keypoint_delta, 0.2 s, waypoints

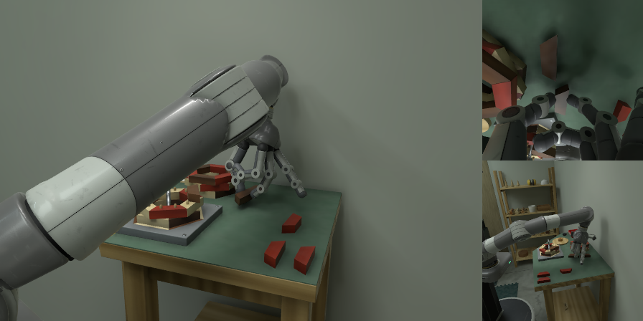R 24 296 865, -14 97 -22, 83 0 -56, 18, tips 0 -24 175, 30 126 155, 0 17 177, -30 -25 119. Camera 336, 0 25 97, 100 -1 0

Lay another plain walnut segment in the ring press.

R496456485510500496484500510t500511496i500500501m500485495r500500500
